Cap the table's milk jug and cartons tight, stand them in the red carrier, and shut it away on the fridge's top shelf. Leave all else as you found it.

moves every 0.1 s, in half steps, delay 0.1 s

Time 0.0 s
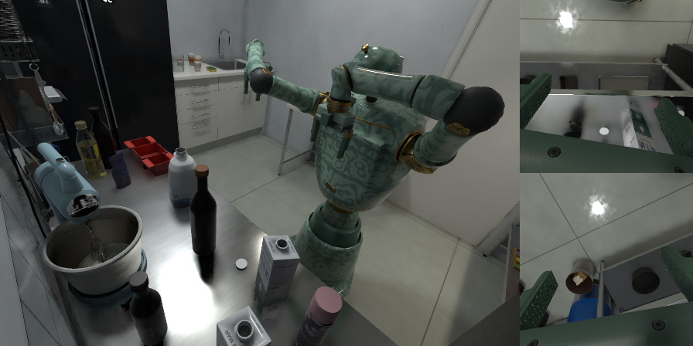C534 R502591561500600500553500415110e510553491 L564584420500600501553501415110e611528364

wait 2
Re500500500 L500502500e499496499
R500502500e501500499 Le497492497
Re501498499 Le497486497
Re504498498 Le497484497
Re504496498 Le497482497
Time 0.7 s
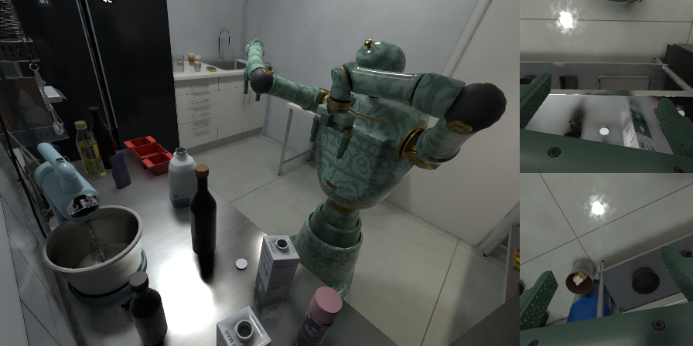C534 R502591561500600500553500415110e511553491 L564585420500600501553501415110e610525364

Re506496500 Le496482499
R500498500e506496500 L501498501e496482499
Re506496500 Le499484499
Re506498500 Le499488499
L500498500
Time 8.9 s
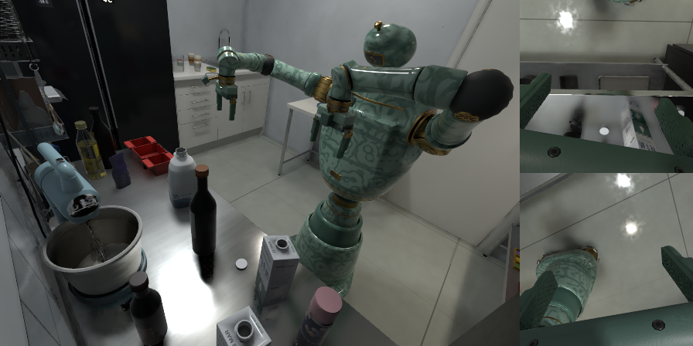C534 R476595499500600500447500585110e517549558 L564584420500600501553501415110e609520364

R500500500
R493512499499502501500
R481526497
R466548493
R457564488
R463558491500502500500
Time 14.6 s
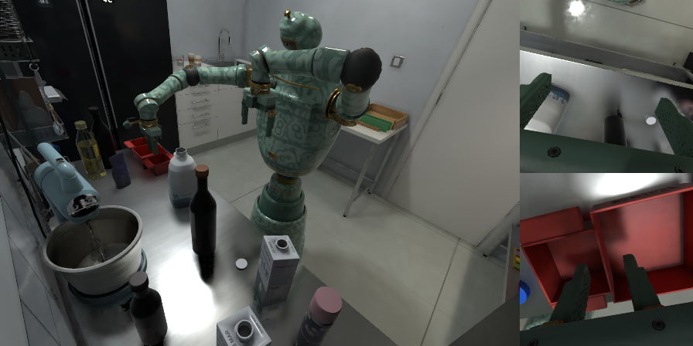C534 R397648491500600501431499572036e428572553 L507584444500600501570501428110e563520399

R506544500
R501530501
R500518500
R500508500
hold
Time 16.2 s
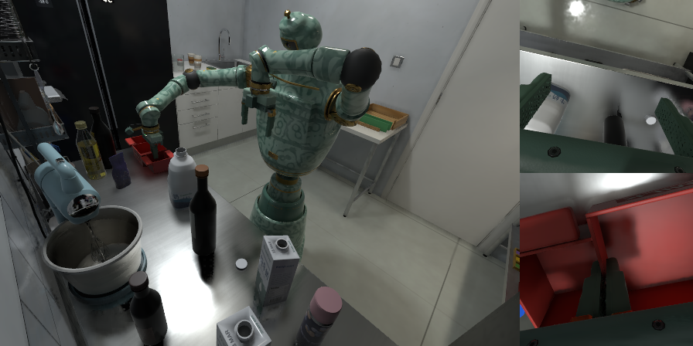C534 R397650490501600499440501580003e428573552 L507584444500600501570501428110e563520399

R491496495501554501500
R493498493501554501500
R493498493500556503500
R493498493500554503500
R494498495500554500500
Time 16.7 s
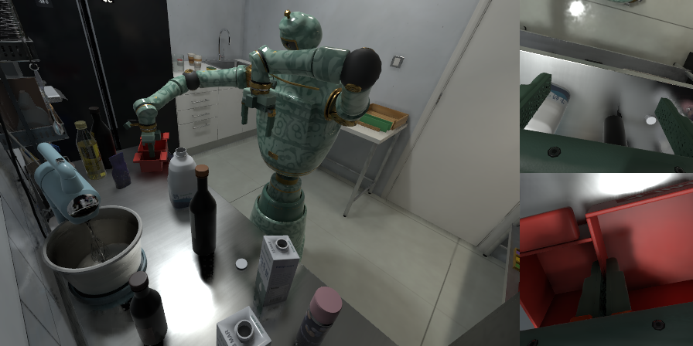C534 R395649489500600500481500598003e429574550 L507584444500600501570501428110e563520399

R493498493500554500500
R491498495500556500500
R494496495500554500500
R493498496500556500500
R491498495500556500500
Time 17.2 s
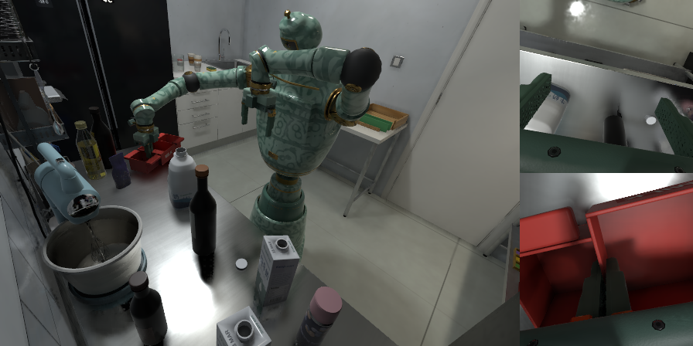C534 R393649487500600500531500595003e429576548 L507584444500600501570501428110e563520399

R491500495500554500500
R494506495501552501500
R498518496501536501500
R501528499501518499500
R500524500
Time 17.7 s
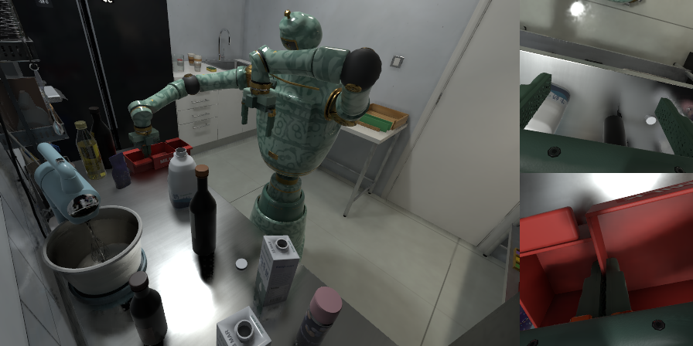C534 R391651486499600500570501572003e429579545 L507584444500600501570501428110e563520399

R500514500
hold
R501500501
hold
hold
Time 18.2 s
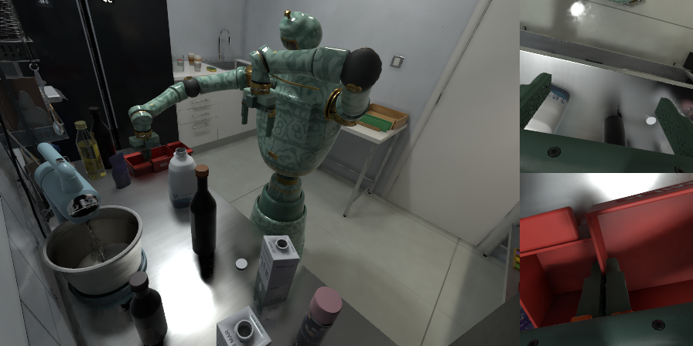C534 R391655486500600501571499570003e430581543 L507584444500600501570501428110e563520399

R500500500497502500540 L497500497497508497500
R500500500496502502540 L491502495493516496500
R500500500497500500540 L484506491488532492500
R500498500499500501540 L477510487485546489500
R500486500499500501540 L469512483482556487500
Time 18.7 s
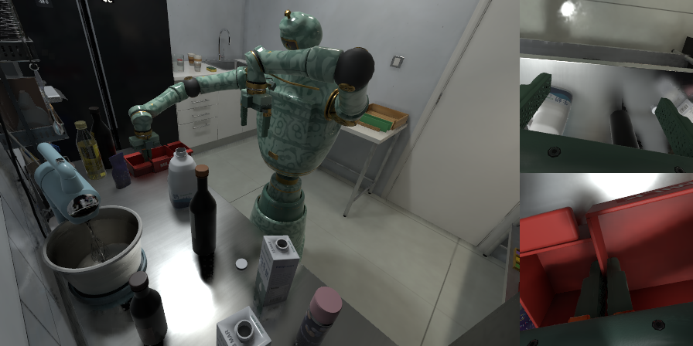C534 R391655486500600500572500570036e430581544 L504586442505600493553492415110e557521401

R503468500499498501534 L464512481479560484500
R508440497497490500500 L462512479478562483500
R521422492500474500500 L462512479477564484500
R542432481500446500500 L462512479478564486500
R562456470500418500500 L462512479478564486500e458530516
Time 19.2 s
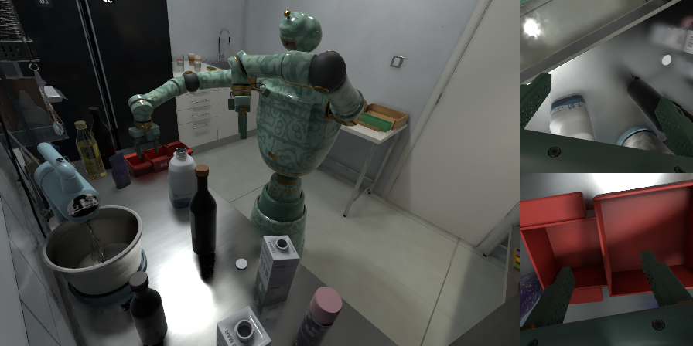C534 R395641484499600499556501583070e428574547 L494589437508595470497470405110e544526407

R571476467501404499500 L462512479475564486500e462534512
R572486465503402500500 L462512482475562486500e467536510
R575490465501402501500e498480485 L465512485472562486500
R576492466500402500500 L467512486472562486500
R571488467500404500500 L470508489471562487500
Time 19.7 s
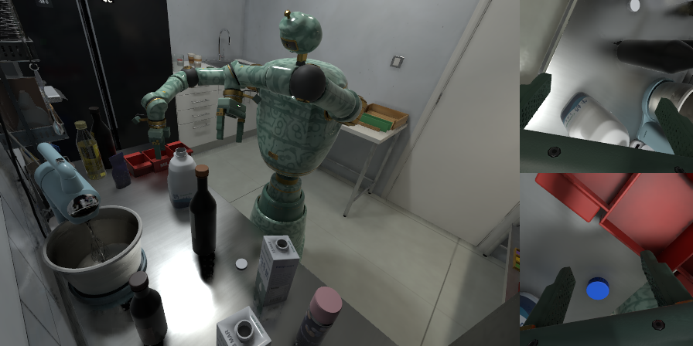C534 R412637476500600499481501598070e428570546 L485593432499586449448456427110e537533409

R571492467501404499500 L474510493471562487500
R572498465501402499500e502494480 L476510494470560486500e487542494
R571508467500404500500e502496464 L477510495468560487500e491544492
R554540476500428500500 L480510501467558489500e495530493
R533564484500454500500 L485510505466558490500e498526493
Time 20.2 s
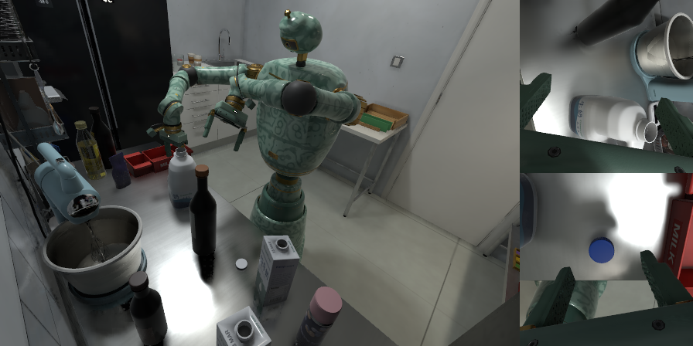C534 R429638467500600500413500550070e428567539 L478595431476572434415452479110e533543409

R517566494501478499500 L488510508463558491500e502516491
R506544497 L489510509461558492500
R501520499 L495510514460556494500
R501506501 L500510518460556496500
L501510520459556498500
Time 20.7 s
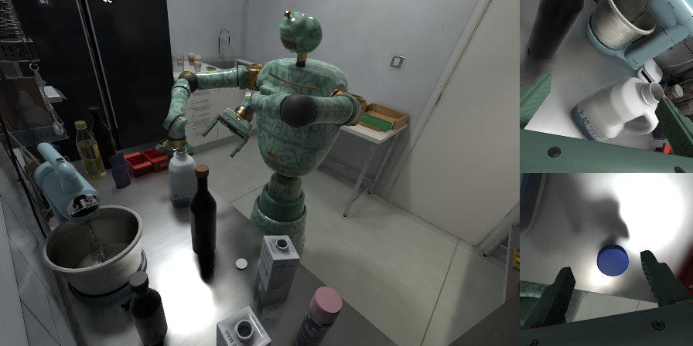C534 R433650465501600500407501537070e429573534 L476598433445551434416462540110e534550406

L502510521457554499500
L504508522456552504500
L504510525456552506500
L504508525458546508500
L504506522462540509500
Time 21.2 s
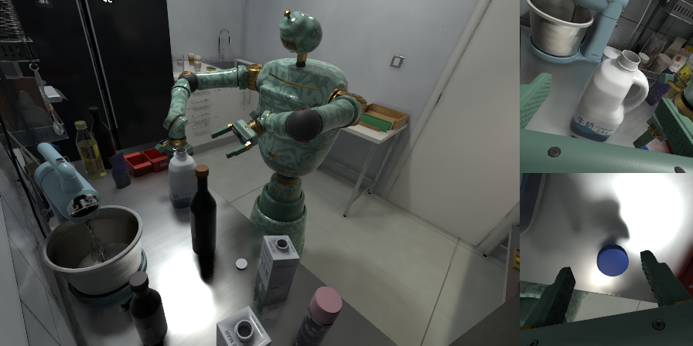C534 R433650465501600500407501537070e429573534 L476601439416527452447486584110e538558401

L504504517472530510500
L503502511483520506500
L500500506492510503500
L500500503
hold
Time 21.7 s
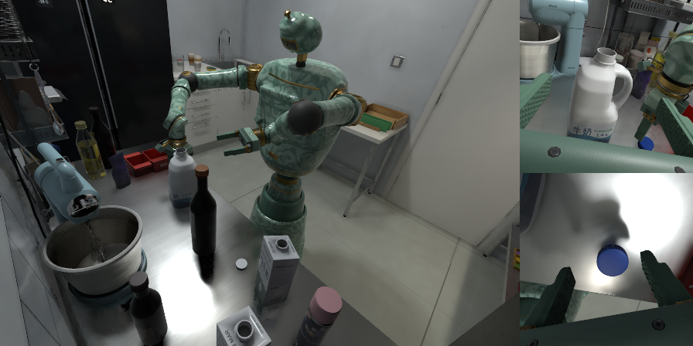C534 R433650465501600500407501537070e429573534 L477602442407514466466500594110e538553402

hold
R502506507499500501486 L493506496501496499480
R504516514 L481518494503490494500
R502532521499498501500 L463536491504482490500
R504544522 L448550486508476485500
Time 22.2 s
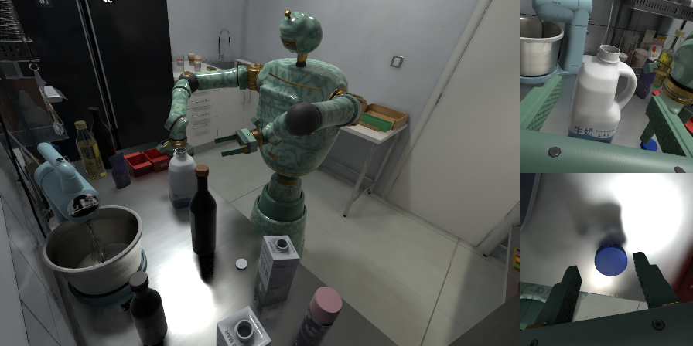C534 R433652467500600500407500537056e429574536 L474605441409517462461500592090e537555402

R502544515 L437558481509474484500
R500536506 L432558476509474484500e466522537
R500524500 L435550471508480488500e471514535
R501514501 L442536469505488494500
L446526464
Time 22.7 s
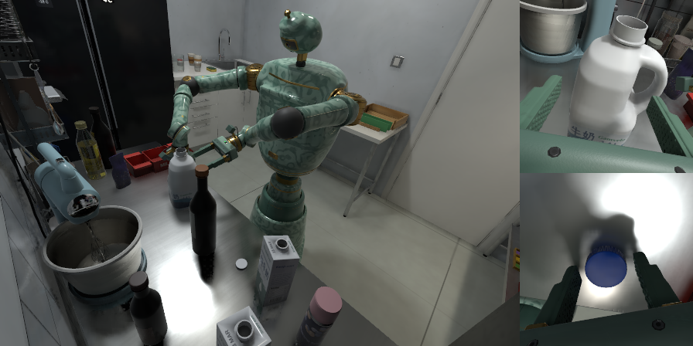C534 R433662470500600499407500536056e430579537 L456620434422530445443500582090e528562411

R501500499 L449520464
L453518466
L460514472
L472510480
L482506487
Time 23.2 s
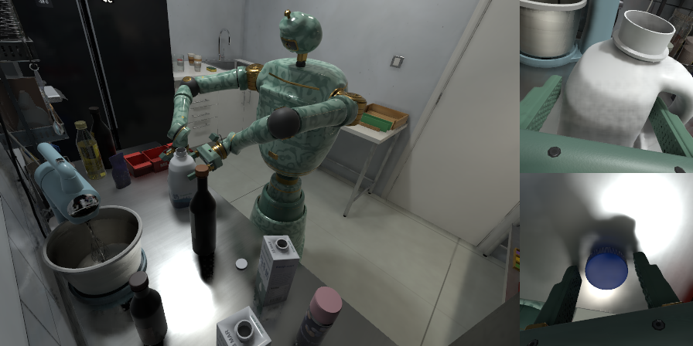C534 R433662470500600499407500536056e430579537 L445624426422531445442500582090e527563413

L493502493
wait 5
L501498501
hold
hold
hold
R501502501
R501506501
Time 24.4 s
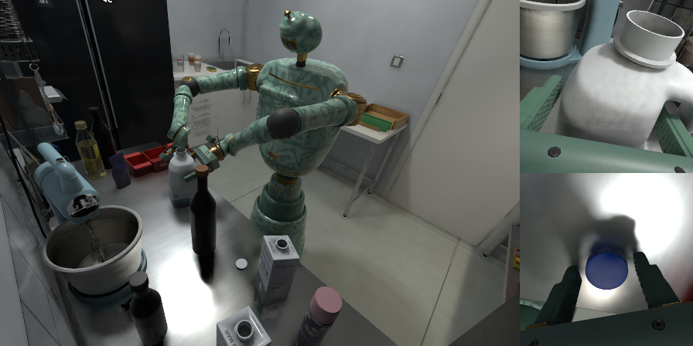C534 R433662470500600499407500536056e430579537 L444625426422531445443500582090e526563413

R501510501501500501500
R500512500
R500498500500500500500
hold
hold
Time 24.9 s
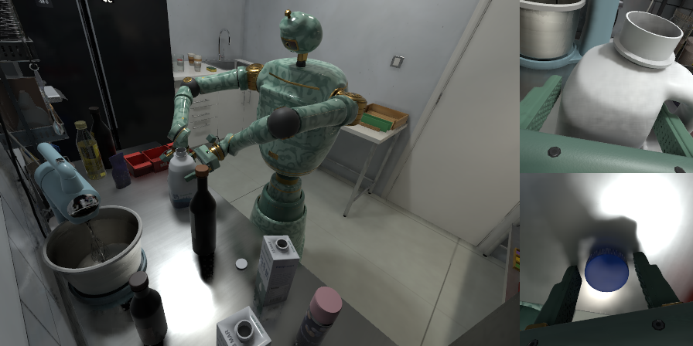C534 R433663470500600500407500536056e430580536 L444625426422531445443500582090e526564413

R501500501
hold
hold
hold
R500494500
R500490500
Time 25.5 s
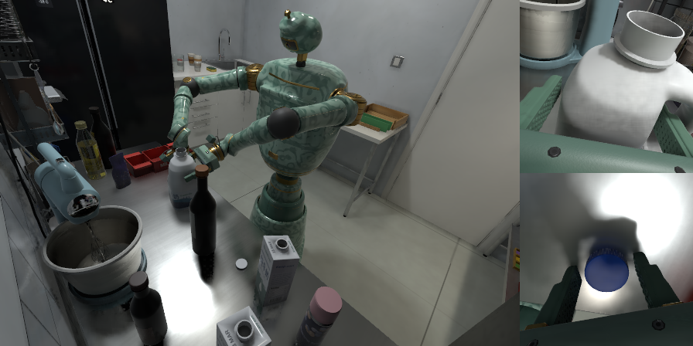C534 R433663470500600500407500536056e430580537 L444625426422531445443500582090e526563413

R501490501
hold
hold
hold
R500500500500500500460 L501498501500500500476
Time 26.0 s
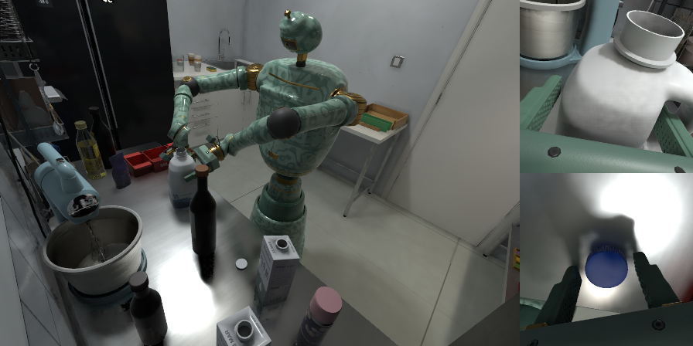C534 R433662470500600500407500536056e430579537 L444625426422531445443500582090e526563413

R500498500500500500460
R500498500500500500460
hold
hold
R503498500
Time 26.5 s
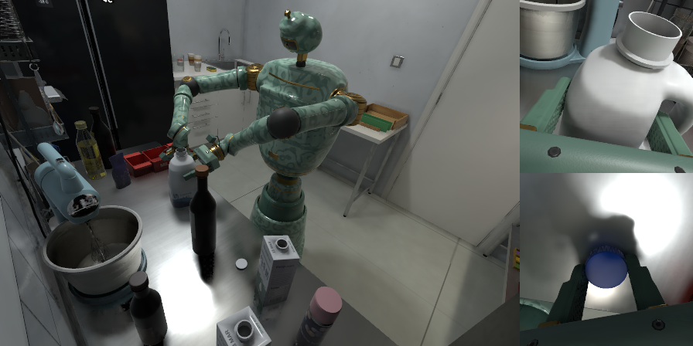C534 R433662470500600500407500536040e430579537 L444625426422531445443500582072e526563413

R503488500
R500472500 L500500500500500500492
R500444500500498500500
R501418499501492499500
R504402493503476500500
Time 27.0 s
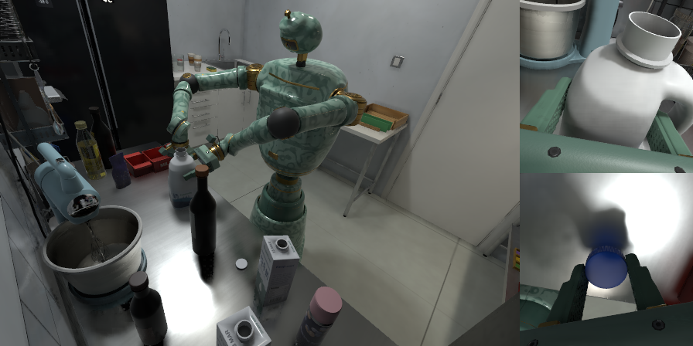C534 R433651470500600500406500534040e429573538 L444625426422531445443500582071e526563413

R508392483501456501500 L500500500500500500504
R513392477501438501500
R514392472501424499500
R516392471501414499500
R515394468503410500500
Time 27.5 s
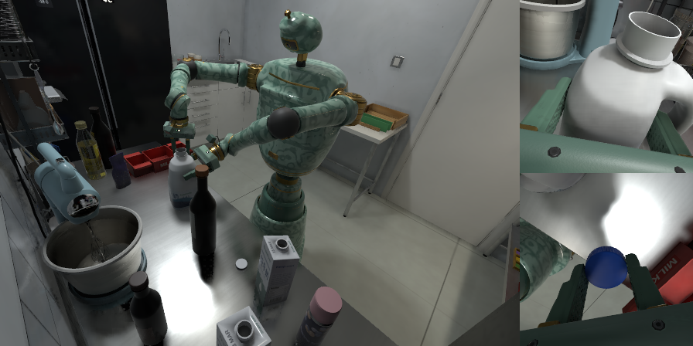C534 R436623464500600500403500477040e428556535 L444625426422530445443500582071e526563414

R517396467501408501500
R517396464501408501500
R518406459500408500500
R517418448500408500500
R518438433501408501500
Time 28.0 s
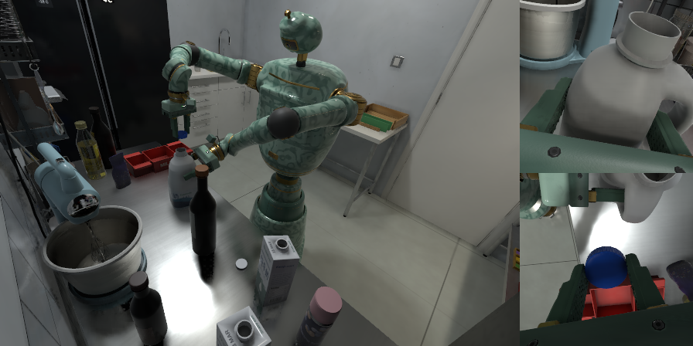C534 R441598453500600500451500413040e434540525 L444625426422530445443500582071e526563414

R520456418501408501500
R520478410500414500500
R517492413500426500500
R512500436499448501500
R508502459499466501500
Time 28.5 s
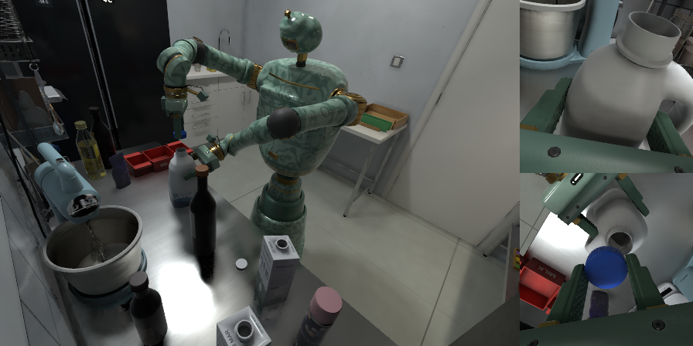C534 R445592432500600500517500401040e445536505 L444625426422531445443500582071e526563414

R502502483499484501500
R500500494500494500500
hold
hold
hold
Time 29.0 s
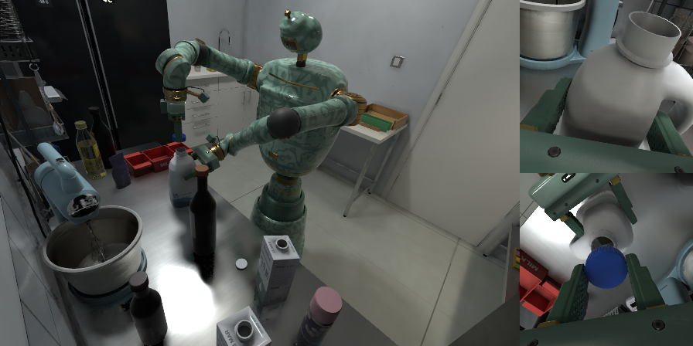C534 R445592430500600500524500403040e446536502 L444625426422531445443500582071e526563414

hold
R500514506493500499500
R500530508484500497500
R498536511480500495500
R498534511481500494500
R500526506481500494500
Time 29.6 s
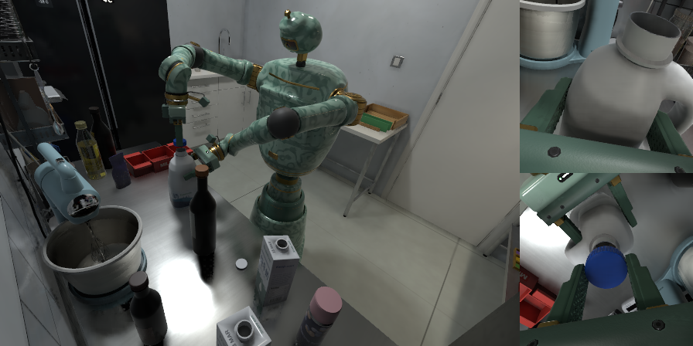C534 R445598432502599490524490404040e441540508 L444625426422531445443500582071e526563413

R500518503483500495500
R501512501
hold
R503504497
R504502493
